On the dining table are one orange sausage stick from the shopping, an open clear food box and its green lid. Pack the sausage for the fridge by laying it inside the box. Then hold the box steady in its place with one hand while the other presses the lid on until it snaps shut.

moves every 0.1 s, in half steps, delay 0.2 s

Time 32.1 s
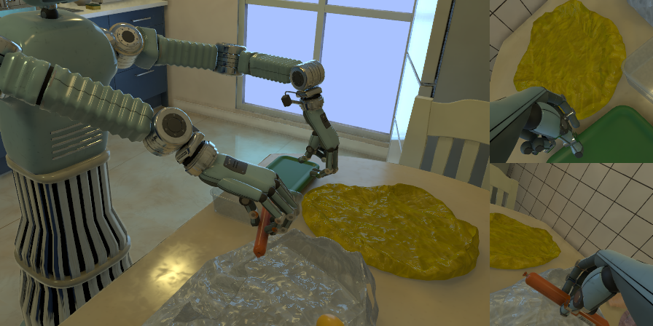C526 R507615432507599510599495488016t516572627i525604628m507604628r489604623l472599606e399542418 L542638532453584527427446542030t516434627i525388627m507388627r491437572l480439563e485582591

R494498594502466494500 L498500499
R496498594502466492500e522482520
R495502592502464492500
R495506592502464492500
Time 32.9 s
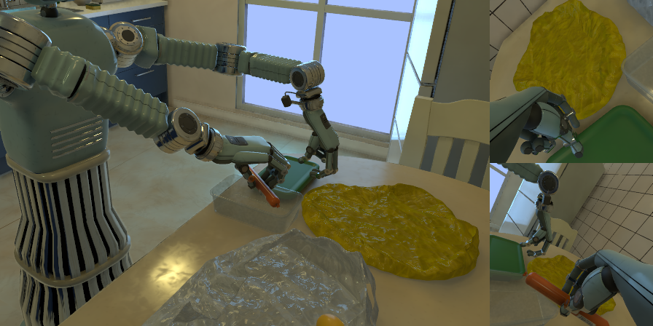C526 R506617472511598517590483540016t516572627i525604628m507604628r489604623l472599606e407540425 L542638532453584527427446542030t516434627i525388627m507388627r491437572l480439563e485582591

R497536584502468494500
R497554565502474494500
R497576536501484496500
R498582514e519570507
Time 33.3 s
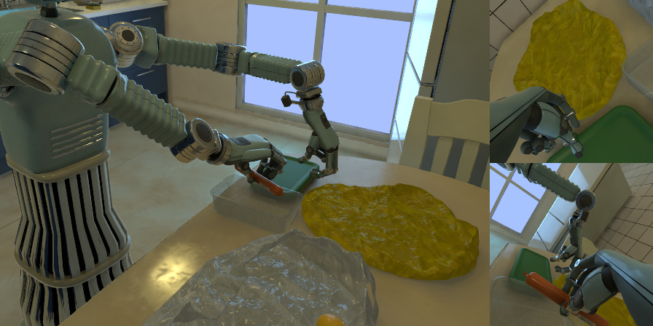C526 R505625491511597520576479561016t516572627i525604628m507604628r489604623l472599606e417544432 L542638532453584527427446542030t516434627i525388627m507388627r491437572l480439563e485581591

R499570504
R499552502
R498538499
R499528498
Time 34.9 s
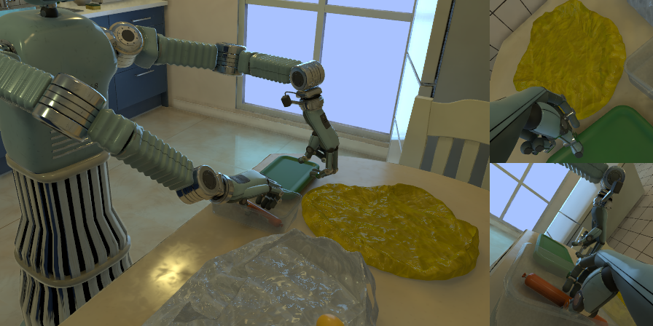C526 R505648494511597521573478565027t516568627i525610628m507611628r489611623l472610606e422566435 L542638532453584527427446542030t516434627i525388627m507388627r491437572l480439563e485581591

Rt500500498
Rt500499499
hold
hold
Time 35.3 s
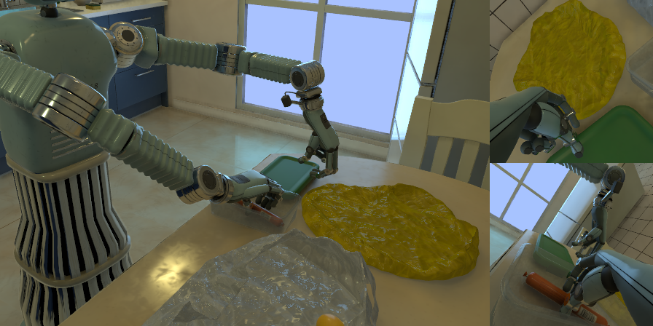C526 R505648494511597521573478565025t516569626i525610627m507610627r489611623l472613606e422566435 L542638532453584527427446542030t516434627i525388627m507388627r491437572l480439563e485582591

Rt499497501
R498492499
R498480499
R500462500
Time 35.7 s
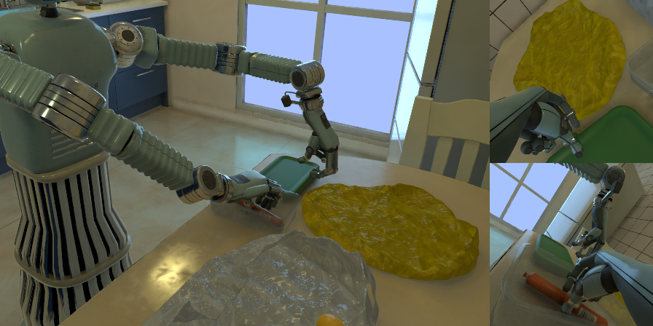C526 R505648494511597521573478565025t516569626i525610627m507610627r489611623l472613606e422566435 L542638532453584527427446542030t516434627i525388627m507388627r491437572l480439563e485582591

R500446500
R500434508499498498500
R500424525493498494500
R504436547486498490500
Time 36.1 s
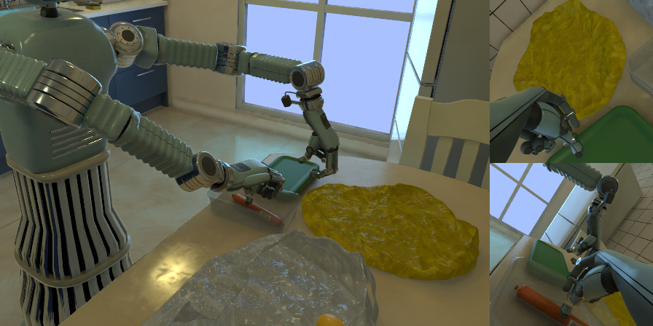C526 R505639494511597521573478565026t516568626i525610627m507610627r489611623l472613606e421559434 L542638532453584527427446542030t516434627i525388627m507388627r491437572l480439563e485582591

R505472576477496486500
R505500592469496484500
R508506595468496481500
R510512589470496480500
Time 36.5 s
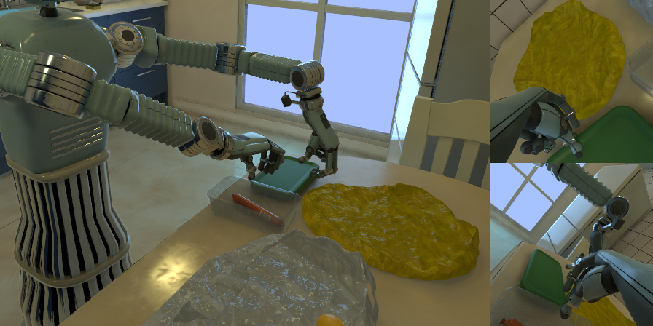C526 R506630506519598508570481569026t516568626i525610627m507610627r489611623l472613606e421556434 L542638532453584527427446542030t516434627i525388627m507388627r491437572l480439563e485581591

R508530581474498481500
R505550559483498485500
R501564529
R498560506499500498500
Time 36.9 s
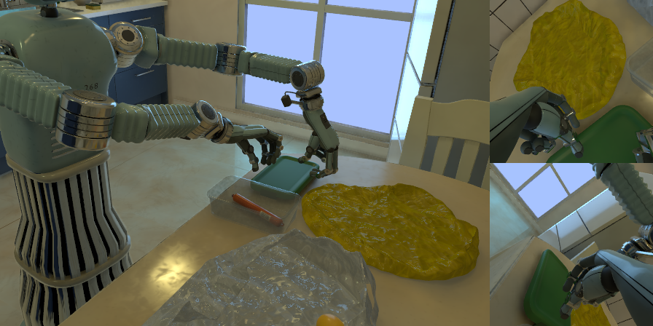C526 R509634524531594487566488574026t516568626i525610627m507610627r489611623l472613606e426573441 L542638532453584527427446542030t516434627i525388627m507388627r491437572l480439563e485581591

R496544501
R495528503 L500502500
R493520502 L499512502
R496514501 L498520501
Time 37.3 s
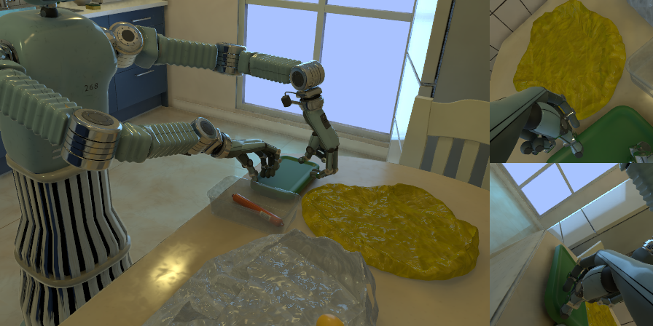C526 R508645526533593486566488574026t516568626i525610627m507610627r489611623l472613606e426585446 L542638532453584527427446542030t516434627i525388627m507388627r491437572l480439563e485582591

R496508501 L498522501
Rt502499500 L497520503t500495501i500505500m500505500
L497512503t500493499
L496506501t500493499m500505500
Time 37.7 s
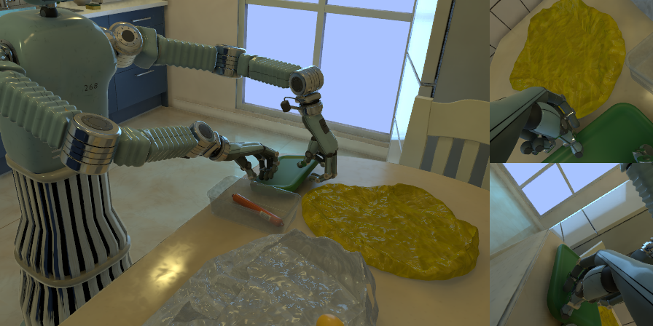C526 R508647526534593486566488574025t515569626i525610627m507610627r489611623l472613606e425587446 L542642532453584527427446542029t516434627i525388627m507388627r491437572l480439563e485583591

L498504501i500505500m500505500
Rt502499500 L499504502m500505500
Rt503499500 L500504500t500503502i500499500m501500500
Lt500499500i499500500m500501499r499500498l500500499
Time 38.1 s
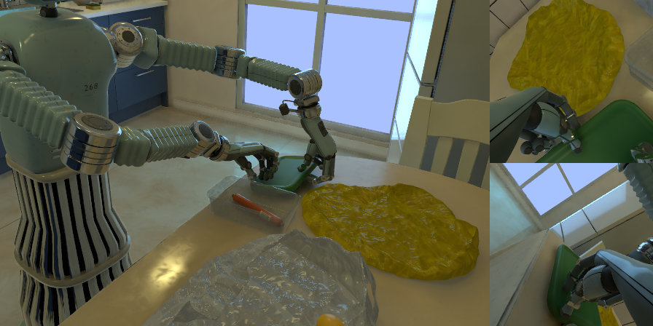C526 R508647526534593486566488574026t515568626i525610627m507610627r489611623l472613606e425587446 L541644532453584527427446542017t516427626i525394627m507394627r491437572l480439563e484584591

Rt503499501 L500502500t500495499i500502500m500502499r500501496l501500496
L500500500t501492497i499506499m499505498
Li500505499r500500496l501500496
Lt501491498i499508499m500508499r500500496l501500497
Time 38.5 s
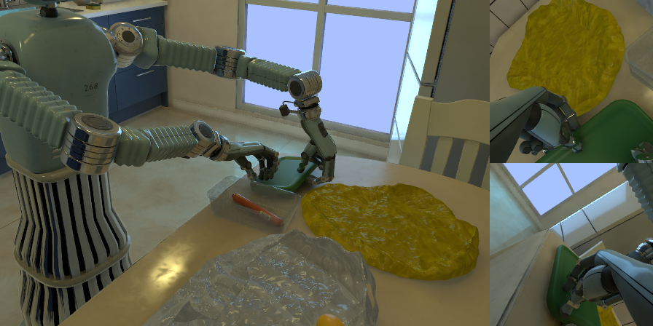C526 R508647526534593486566488574025t516569626i525610627m507610627r489611623l472613606e425587446 L542645533453584527427446542017t516427627i525394627m507394627r491438570l479439561e484584591

Lt501490496r499500496l501500497
R501502498t502499500 Lr499500496l501500497
R501490498 Lr499500496l500500497
R501466498 L500496500r500500496l500500497
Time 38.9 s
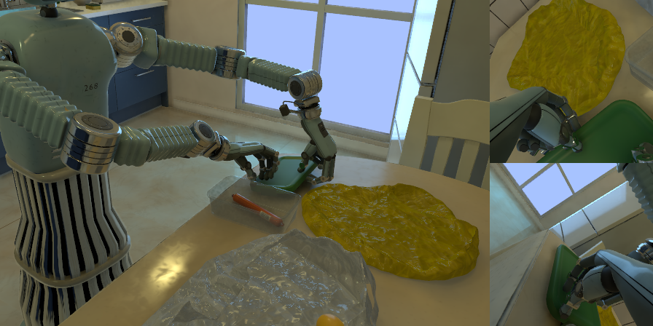C526 R508646526534593486566488574026t516568627i525610627m507610627r489611623l472613606e425587446 L542645532453584527427446542014t516427627i525396627m507396627r491438565l480439557e484584591

R501436498t500499500 L500488500
R501420490t499500500 L498480499r500499497l500499497
R500418469502502501500t498501500 L498478499501498502500
R494434443504506501500t498498500i500502500m500502500r500502500l500503500 L498472501
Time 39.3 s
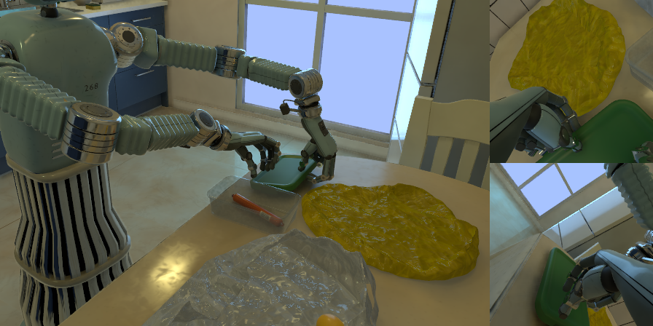C526 R508637526533593486566488574027t518567627i525610627m507610627r489611623l472613606e426581445 L542643533453584527427446542014t516427627i525396627m507396627r491439561l479439553e484584591

R488462418506508502500t499498500 L495460505503500505500r499498499
R486486403506510502500 L494450509503500505500
R485494399506510502500 L493444513503500505500
R481498400506510502500 L493448513503500505500r499498499l501500499
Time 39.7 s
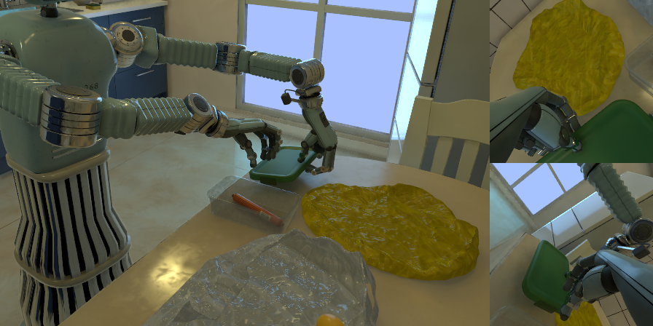C526 R507625512533594487569486571029t516566627i525611627m507612627r489612623l472615606e422569435 L541636533451583527428444541014t516427627i525396627m507396627r491437559l478438552e485581591

R469498403506512502500 L493462511503500505500
R458500406505512503500 L495478505
R451500411504510501500
R445502416504510501500 L499498502
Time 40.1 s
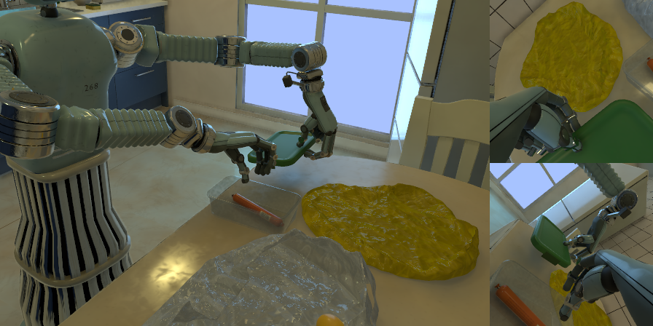C526 R501625490531595489575483564030t516566627i525612627m507612627r489613623l472616606e409568422 L540626536448581529430441539014t516427627i525396627m507396627r490436558l478438551e485576592

R443502417506512502500
R443502417505510503500
R444502415505510503500
R444502415506510502500
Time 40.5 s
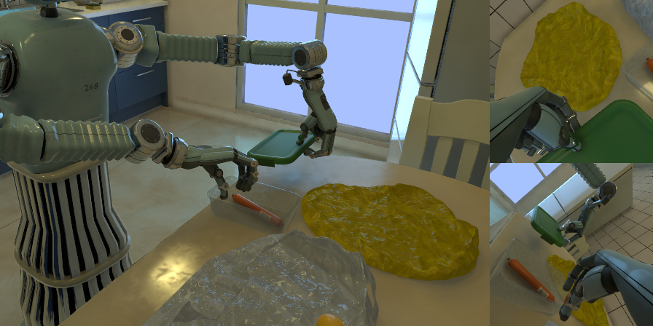C526 R489625471529595490580481557030t516566627i525612627m507612627r489613623l472616606e391568411 L539626536448581529430441539014t516427627i525396627m507396627r490436558l478438551e485576592

R444504415506510502500
R445502418506510502500
R449502425505510503500
R458502438503508503500
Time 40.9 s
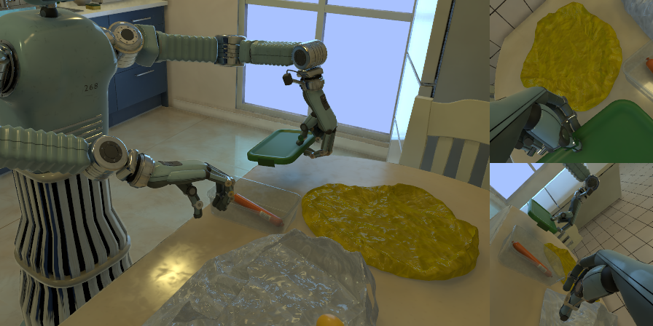C526 R477626453528596493584479550030t516566627i525612627m507612627r489613623l472616606e373563406 L539626536448581529430441539014t516427627i525396627m507396627r490436558l478438551e485576592

R472500458504506501500
R484500475502504501500
R492502490
hold
